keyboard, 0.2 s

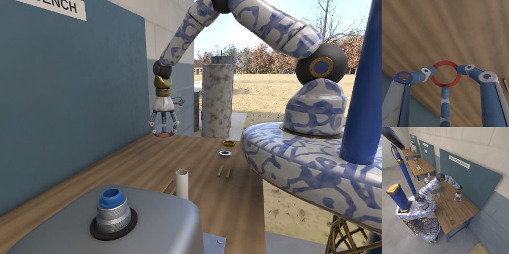R -112 242 801, -1 100 0, 14 1 -99, 51, tips 0 -31 147, 30 17 147, -30 17 147. Base. Camera 349, 0 27 96, 100 0 0

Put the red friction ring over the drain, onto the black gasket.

> r15 s46 q5 x15
